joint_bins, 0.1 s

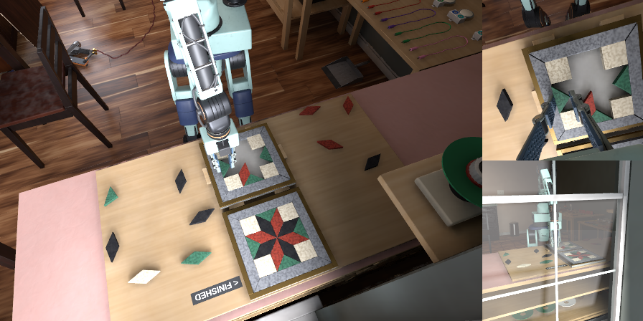R joints 10 44 13 112 -21 27 8, 479 5 56, 0 0 -100, -17 98 0, 33. Torso joints 385. Base. Camera 960 16 870, -51 5 -86, 16 99 -4

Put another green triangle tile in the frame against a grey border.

128 128 128 128 128 128 128 81 128 128 128 128
